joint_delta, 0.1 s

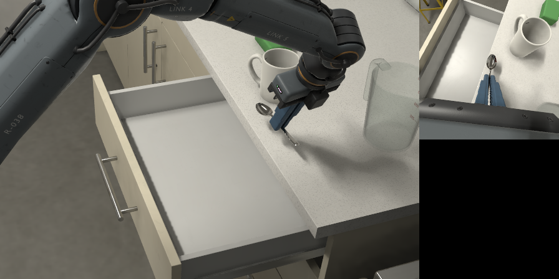R joints -6 38 81 27 66 -107, 708 184 965, -8 41 -91, 98 20 0, 5. Torso joints 592. Camera 169 -766 1794, 30 72 -63, 94 -34 5

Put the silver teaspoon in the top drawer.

R496481532507476520495
